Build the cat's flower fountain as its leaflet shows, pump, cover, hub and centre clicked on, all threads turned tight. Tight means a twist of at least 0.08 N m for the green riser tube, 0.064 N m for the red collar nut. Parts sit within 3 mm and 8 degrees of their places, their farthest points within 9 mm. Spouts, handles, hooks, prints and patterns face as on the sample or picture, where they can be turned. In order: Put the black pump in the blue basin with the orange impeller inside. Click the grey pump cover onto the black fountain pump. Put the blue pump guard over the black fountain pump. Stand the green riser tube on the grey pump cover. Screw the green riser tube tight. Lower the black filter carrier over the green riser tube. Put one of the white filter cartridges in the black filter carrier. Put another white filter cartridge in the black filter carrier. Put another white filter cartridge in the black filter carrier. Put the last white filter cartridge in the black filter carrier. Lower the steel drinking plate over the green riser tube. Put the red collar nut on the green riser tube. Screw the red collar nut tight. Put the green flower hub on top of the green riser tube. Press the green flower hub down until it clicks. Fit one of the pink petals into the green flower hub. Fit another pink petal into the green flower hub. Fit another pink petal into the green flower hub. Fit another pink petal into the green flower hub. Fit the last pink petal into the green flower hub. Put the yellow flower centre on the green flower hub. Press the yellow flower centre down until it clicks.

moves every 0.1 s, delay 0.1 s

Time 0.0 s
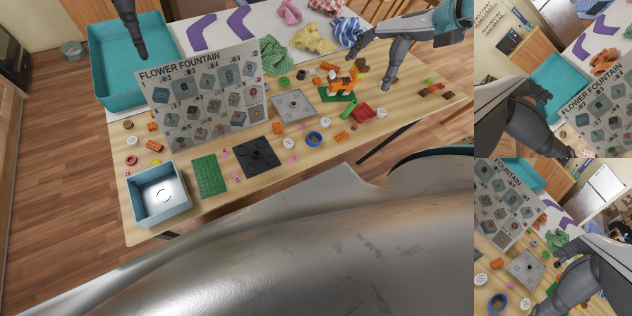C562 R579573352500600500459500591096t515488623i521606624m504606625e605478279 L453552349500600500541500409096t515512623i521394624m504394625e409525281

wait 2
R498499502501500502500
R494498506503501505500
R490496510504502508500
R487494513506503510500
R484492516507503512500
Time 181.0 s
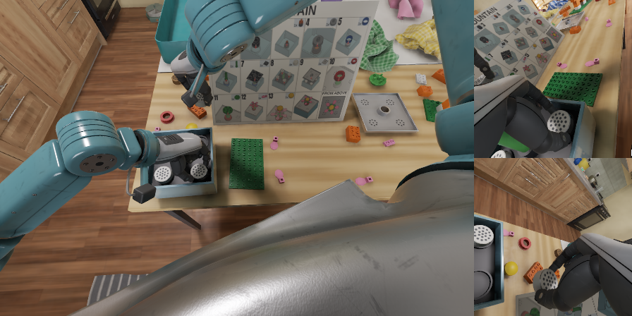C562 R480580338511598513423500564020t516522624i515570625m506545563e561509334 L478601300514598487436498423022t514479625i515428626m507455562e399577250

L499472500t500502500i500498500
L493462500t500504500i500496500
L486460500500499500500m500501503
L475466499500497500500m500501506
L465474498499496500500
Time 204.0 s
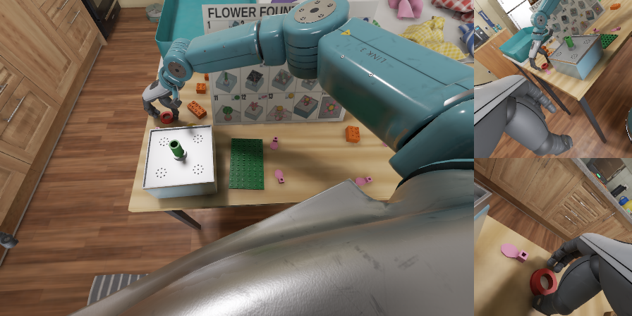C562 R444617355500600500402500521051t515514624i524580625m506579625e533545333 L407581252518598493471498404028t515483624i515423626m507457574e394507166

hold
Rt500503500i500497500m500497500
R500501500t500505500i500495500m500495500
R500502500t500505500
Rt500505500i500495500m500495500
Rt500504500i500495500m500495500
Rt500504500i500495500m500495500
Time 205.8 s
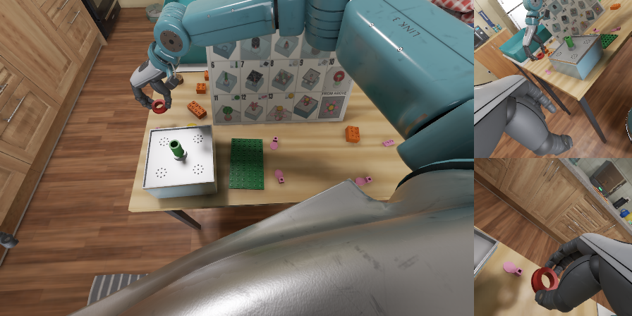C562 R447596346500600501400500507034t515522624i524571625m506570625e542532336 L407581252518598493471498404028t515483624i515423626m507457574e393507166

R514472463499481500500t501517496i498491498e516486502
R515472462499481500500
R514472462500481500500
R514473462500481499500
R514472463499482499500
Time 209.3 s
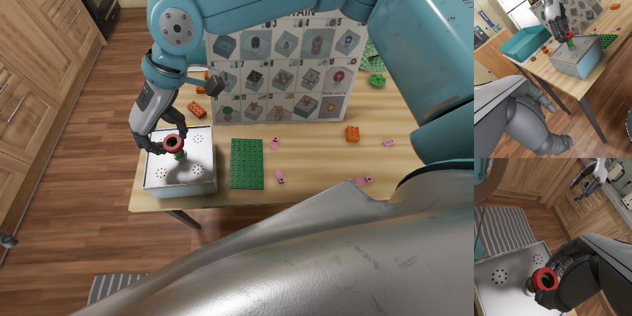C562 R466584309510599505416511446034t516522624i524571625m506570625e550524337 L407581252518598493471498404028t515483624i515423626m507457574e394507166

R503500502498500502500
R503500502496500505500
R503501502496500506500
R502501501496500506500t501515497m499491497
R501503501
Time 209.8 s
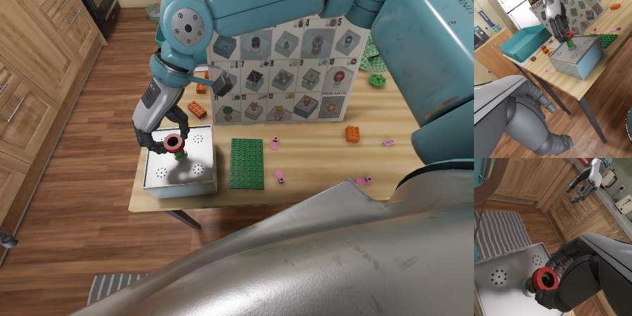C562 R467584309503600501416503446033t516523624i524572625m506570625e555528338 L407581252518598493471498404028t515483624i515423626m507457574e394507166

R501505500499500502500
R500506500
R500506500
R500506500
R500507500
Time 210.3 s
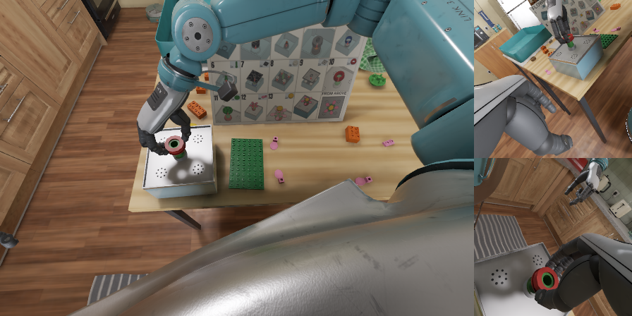C562 R467587309500600499416500446033t516522624i524571625m506570625e556531338 L407581252518598493471498404028t515483624i515423626m507457574e393507166

R500507500
R500506500
R500505500
R500506500
R500506500
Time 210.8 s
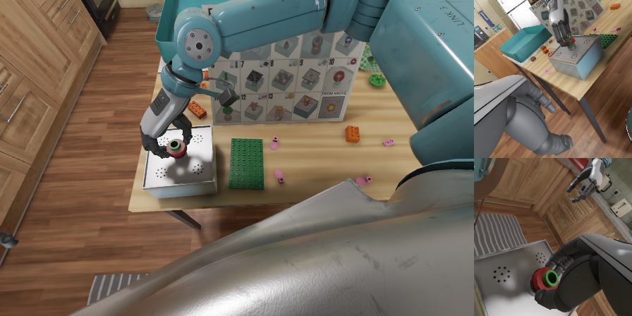C562 R467590309500600499416500446033t516522624i524571625m506570625e555532338 L407581252518598493471498404028t515483624i515423626m507457574e393507166

hold
hold
hold
R501500501500508500500t500512498i500493499m501494499
R501500501500516500500t499509499i500494499m501495499e506487500
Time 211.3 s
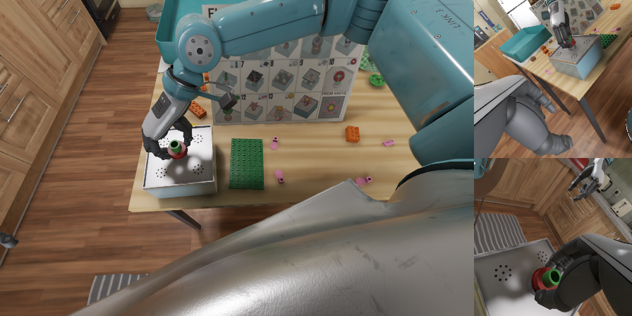C562 R467591309500600499415500447033t516522624i524571625m506570625e556532338 L407581252518598493471498404028t515483624i515423626m507457574e394507166

R501500501500522499500t499507499i500495499m501496499
R501501500500526499500t499505499i499496499m500496499
R501501500500528500500t500505499
R502501500500529500500t500504499i499497499m500497499
R501501500500531500500
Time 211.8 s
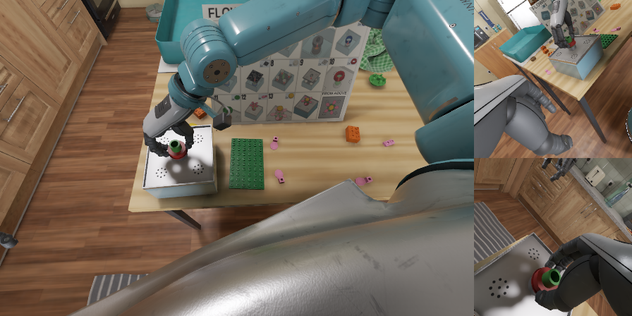C562 R467591309500600499401500488035t515521624i524572625m506571625e557526338 L407581252518598493471498404028t515483624i515423626m507457574e394507166

R501501500500533500500t501503500i499497500
R501501500500535500500
R501500500500536500500
R501501500500536500500
R500501499501536500500e468504496
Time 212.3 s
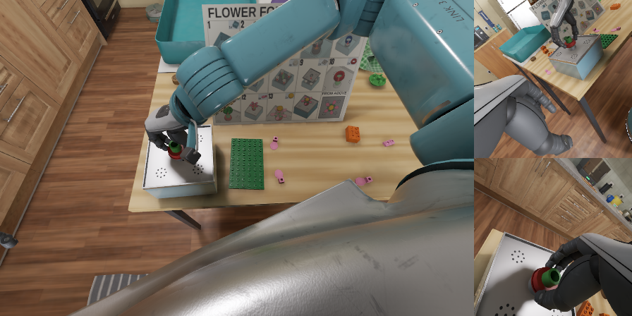C562 R467591309499600499412500547036t516521625i524572626m507571625e550531337 L407581252518598493471498404028t515483624i515423626m507457574e394507166

R500501499501535499500t500503499
R500501499500535499500
R500501499500535500500e465505491
R501501499500535500500m500498500
R500500499500535499500e467494488
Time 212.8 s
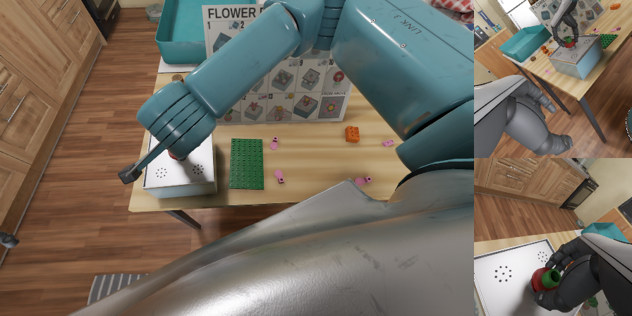C562 R467591309499600500457500590036t515520624i524572626m507570625e532534333 L407581252518598493471498404028t515483624i515423626m507457574e393507166

R500500499500535499500e466481485
R500501499500535500500e468474483
R500501499500535500500
R500500500500530500500
R500500500500523500500e487514493
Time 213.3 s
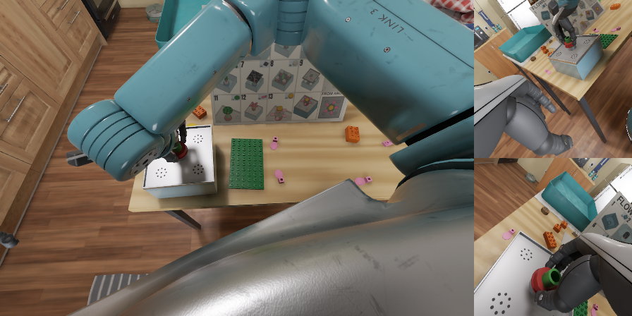C562 R467591309499600500519500598036t515521624i524572626m507571626e518528327 L407581252518598493471498404028t515483624i515423626m507457574e393507167

R500500500500513500500
hold
hold
R500501500500501500500t500503500i500498500
R500501500500502500500t500501500i500499500m500499500
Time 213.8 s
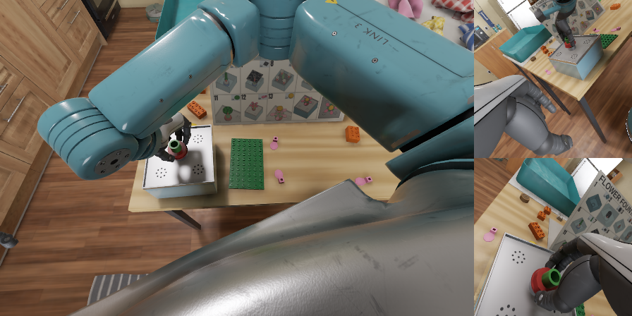C562 R467591309499600501535500594036t515520624i524572626m507570626e516531326 L407581252518598493471498404028t515483624i515423626m507457574e394507166

R500500500500502500500t500499500i500501500m500501500
R500500500500498500500t500499500i500502500m500502500
R500500500500486500500t500498500i500503500m500503500
R500500500500473500500t500497500i500503500m500503500e511479505
R500500500500459500500t500496500i500505500m500506500e522472510
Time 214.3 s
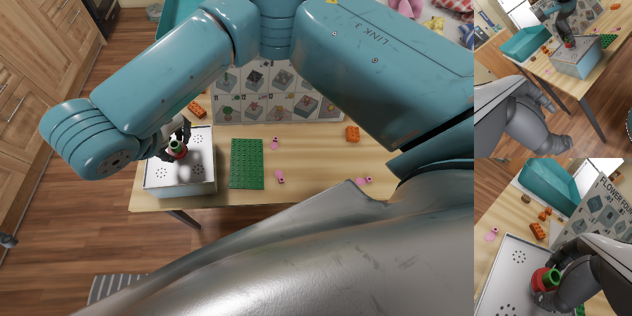C562 R467591309499600500524500597040t515518624i524574626m507573626e518527327 L407581252518598493471498404028t515483624i515423626m507457574e394507166

R500500500500449500500t500498500i500503500
R501500500500444500500m500503500
R501500501500444500500
R500499501499444500500
R500499501499444500500
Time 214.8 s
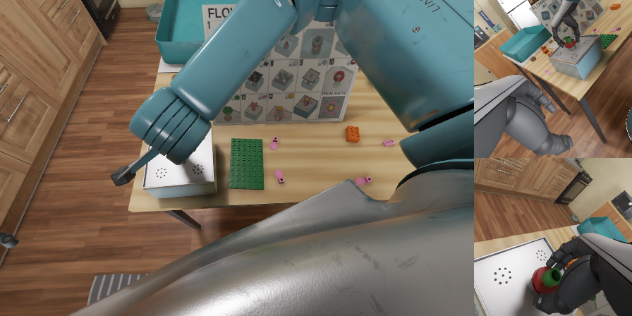C562 R467592309500600500436500577047t515516624i524577626m507578626e541521335 L407581252518598493471498404028t515483624i515423626m507457574e393507166

R500500501500446500500e542491505
R500501501500449500500
R499500501499457500500
R498498501499465501500
R498499501500470501500
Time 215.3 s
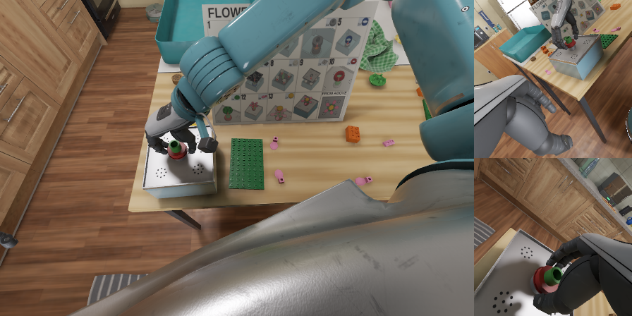C562 R467592309501600500400501498047t515516624i524577626m507578626e553514335 L407581252518598493471498404028t515483624i515423626m507457574e394507166

R498499501500471501500e499505501
R499500501500471500500e503526506
R500500500500468500500e503542508
R500501500500459500500e494552506
R500500500500451500500
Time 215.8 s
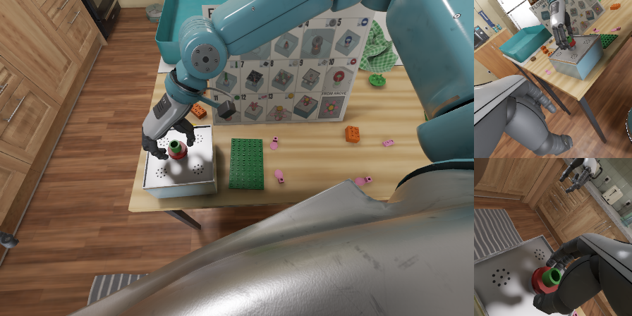C562 R467591309500600500416500446047t515516624i524577626m507578626e553528338 L407581252518598493471498404028t515483624i515423626m507457574e393507166

R500500499500446500500
R500500499500443500500
R500500499500443500500e450507487
R500500499501445500500
R500500500501453500500e458495484
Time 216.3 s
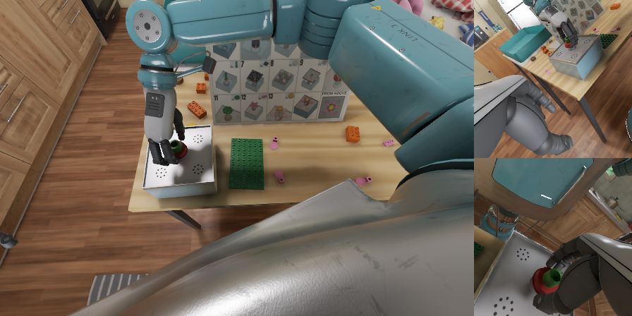C562 R467591309500600499499499400047t515516624i524577626m507578626e531538333 L407581252518598493471498404028t515483624i515423626m507457574e393507166

R500501500501464500500e469492487
R500500501501480500500
hold
R501500501501499500500
hold
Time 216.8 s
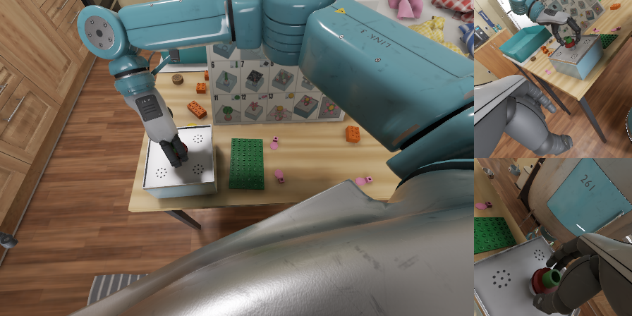C562 R467591309500600499541499409047t515516624i524577626m507578626e522536329 L407581252518598493471498404028t515483624i515423626m507457574e394507166

Rt500504500i500496500m500496500
R500501500501499500500t500506500i500494500m500494500
R500500500501497500500i500494500m500494500
Rt500505500i500494500m500494500
Rt500501500i500493500m500494500
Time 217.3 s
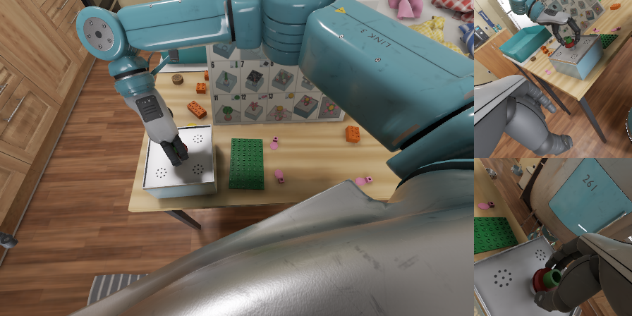C562 R467591309500600500544500410037t515521624i524572626m507572626e522535329 L407581252518598493471498404028t515483624i515423626m507457574e394507166

Ri500498499m500498499
R500501500500502500500t500503499i499498499
R499501500500510500500
R499500500500520500500
R500500501500530500500e525499511
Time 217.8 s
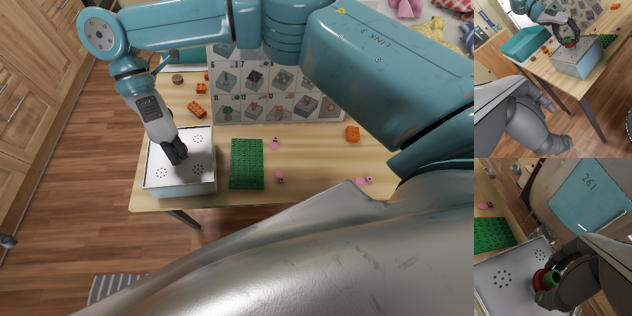C562 R467591309500600501535500406035t515521624i524570625m507571625e525536331 L407581252518598493471498404028t515483624i515423626m507457574e394507166

R500500501500535500500
R500500501500538500500
R500500501500538501500e535496511
R500500501499538501500
R500500501499539500500
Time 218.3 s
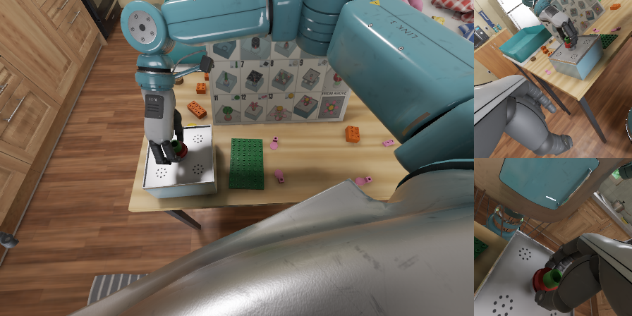C562 R467591309500600501471501404035t515521624i524571626m507572625e542534336 L407581252518598493471498404028t515483624i515423626m507457574e393507166

R500500501500539500500e530486504
R500500501500538500500
R500500501500537500500
R500501501500536500500e514471499
R500500501501532500500
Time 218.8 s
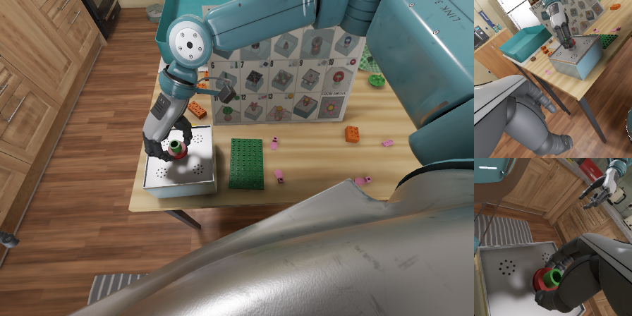C562 R467592309501600500417501444035t515521624i524571626m507572625e553525337 L407581252518598493471498404028t515483624i515423626m507457574e393508167

R500500501500528500500
R500500501500526500500
R500500501500526500500
R500501501500529500500
R500501501500533500500
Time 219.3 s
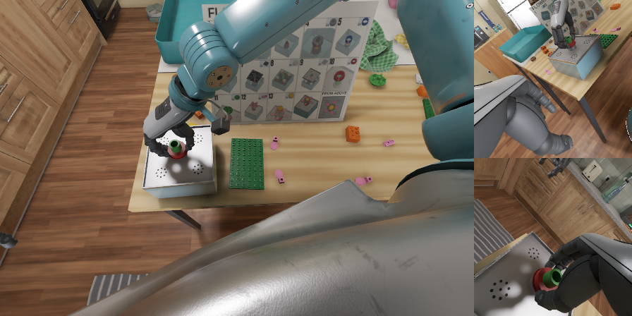C562 R467591309501600500400501492035t516521624i524571626m507572625e553515336 L407580252518598493471498404028t515483624i515423626m507457574e394507166

R500500501500536500500
R500500501500538500500
R500500501501539501500
R500500501501539500500e469507496
R500500501500538500500
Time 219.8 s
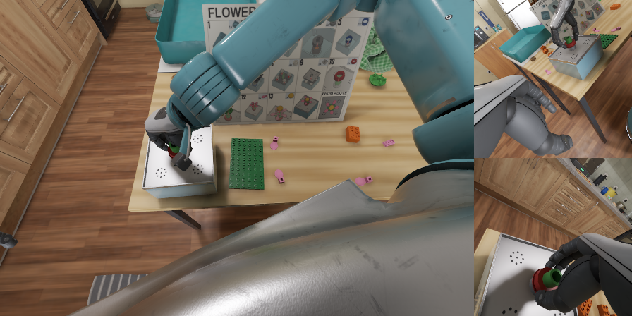C562 R467591309500600500416500555035t516521624i524571626m507571625e544521336 L407580252518598493471498404028t515483624i515423626m507457574e394507166

R501500501500538500500e465503491
R501500500500539500500
R501500500500539500500
R500500500500538499500e468508488
R500500500500538499500e469505486
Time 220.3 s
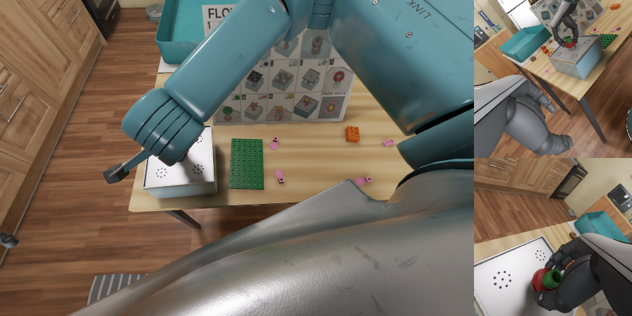C562 R467592309499600499472501596035t516521624i524571626m507571625e526525331 L407581252518598493471498404028t515483624i515423626m507457574e393507167

R501500500501538500500e472503486
R501500500501537500500e478512489
R501500500500531500500
R501500501500523500500
R500500500500513500500
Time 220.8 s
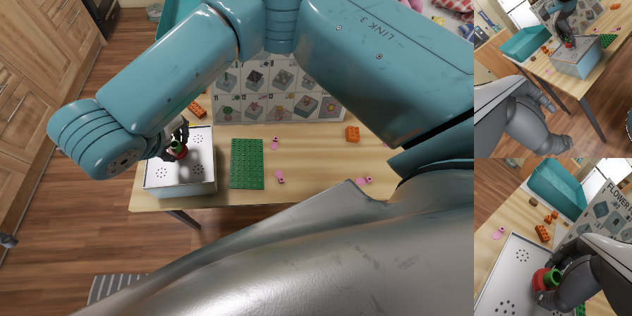C562 R467592309500600500534501594035t516521624i524571626m507571625e516530325 L407581252518598493471498404028t515483624i515423626m507457574e394507166

R500500500t498503500i500498500
hold
hold
R500500500500501500500t499503500i500499500
R500500500500502500500t500501500m500499500
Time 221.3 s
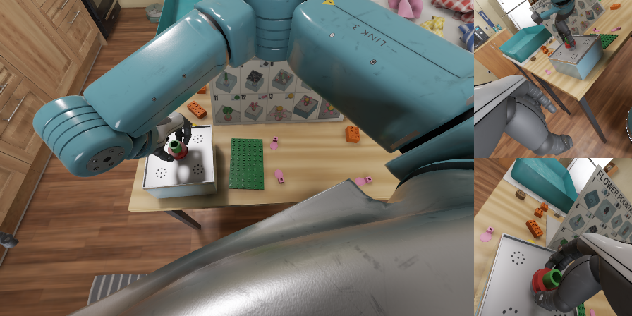C562 R467592309500600500541501591035t515520624i524570626m507571625e515531325 L407581252518598493471498404028t515483624i515423626m507457574e394507166

R501501500500502500500t500499500i500501500m500501500
R501501500500499500500t500498500i500502500m500502500
R500500500500487500500t500498500i500503500m500503500
R500500500500472500500t500497500i500503500m500503500e513501508
R500500500500458500500t500496500i500504500m500504500
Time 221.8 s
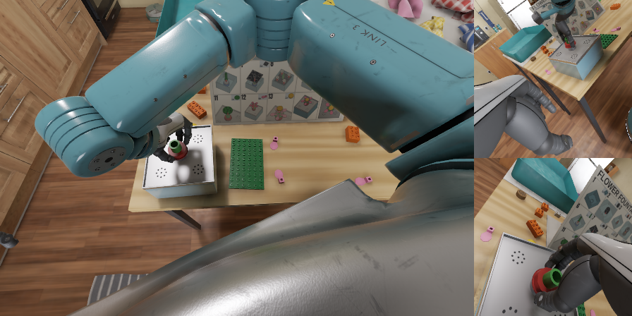C562 R467592309500600500531500595040t515518625i524573626m507573625e518531327 L407581252518598493471498404028t515483624i515423626m507457574e394507166

R500500500500449500500
R500499500500444500500t500499500i500504500m500503500
R501500499500443500500i500502500e548487517
R501500500500444500500
R500500500500444500500e551491511
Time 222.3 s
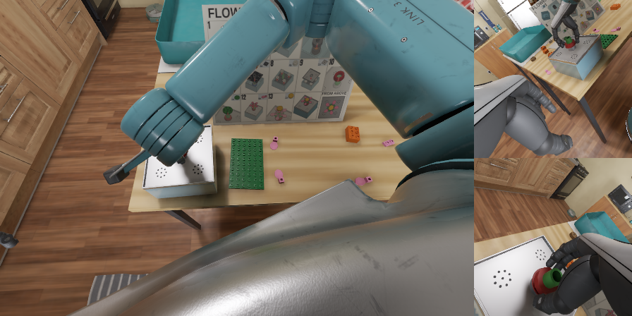C562 R467592309501600500440500580047t515515625i524577626m507578625e539526335 L407581252518598493471499404028t515483624i515423626m507457574e393507166

R500500500499444500500
R500500500499446500500e537488503
R500499501499453501500
R499499501499461501500
R499499502499466500500
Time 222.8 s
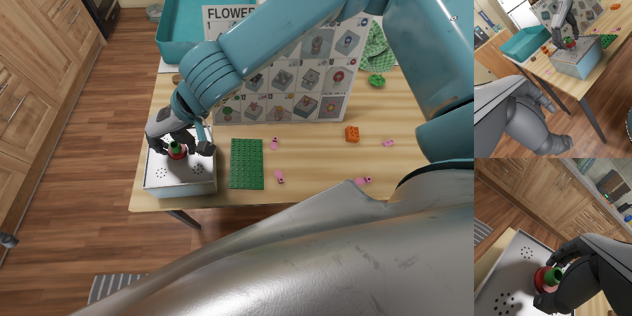C562 R467592309501600500400501499047t515516625i524577626m507578625e555519337 L407581252518598493471498404028t515483624i515423626m507457574e393508167

R498499502500468500500
R498500501500468501500e500524504
R499500499500463500500e499546506
R501501500500458500500
R501500500500452500500
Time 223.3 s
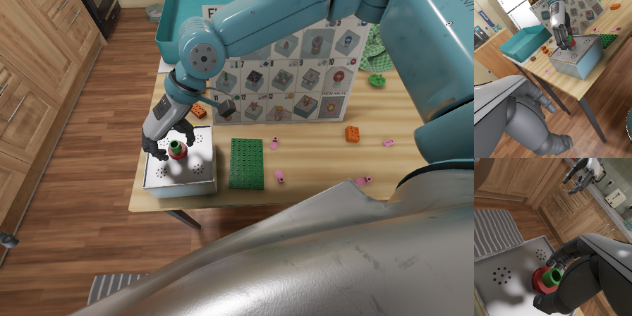C562 R467592309501600500419501441047t515516625i524577626m507578625e552532338 L407581252518598493471498404028t515483624i515423626m507457574e393507166

R500500499500447500500
R500500499500443500500
R500500500500443500500e449505487
R500500500500449500500
R500500499501458500500e461492485
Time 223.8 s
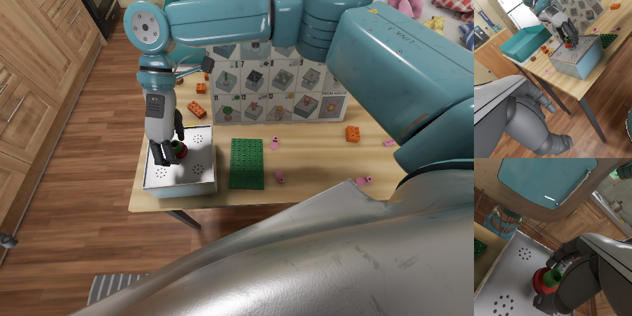C562 R467591309500600499503499400047t515516625i524577626m507578625e530538333 L407581252518598493471498404028t515483624i515423626m507457574e394507166

R500501500501472500500
R500500501501487500500
hold
hold
Rt501501500i500498500m500499500
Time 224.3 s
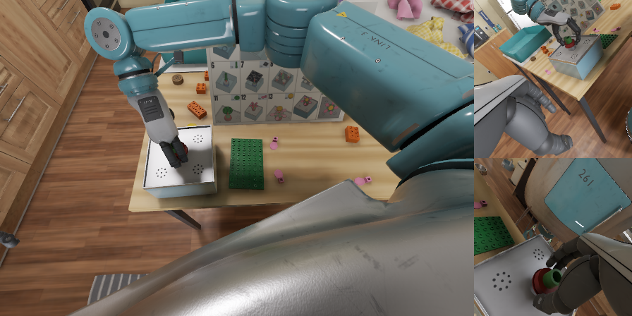C562 R467592309500600499536499407047t515516625i524577626m507578625e524537330 L407581252518598493471498404028t515483624i515423626m507457574e393507167

R500500499501499500500t501506500i500493500m500495500
R500500500501498500500
R500500500500498500500t500505500i500493500m500495500
Rt500505500i500493500m500495500
Rt499500500i499498500m500495500
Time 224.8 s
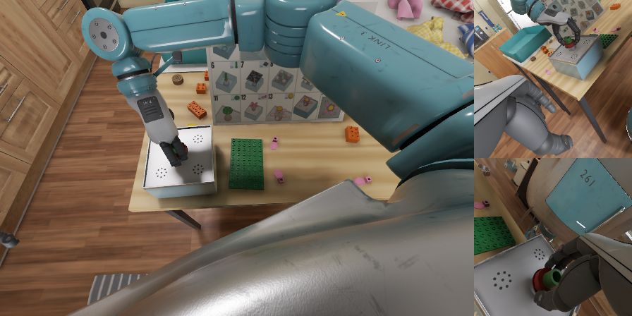C562 R467592309500600500538500407036t515520625i524571626m507572625e523537330 L407581252518598493471498404028t515483624i515423626m507457574e393507167

R500500500500501500500i499499499m500495500
R500500500500509500500t500505499i499495499m499499499
R499501501500519500500
R499501501500528500500e523498510
R499500501500534500500
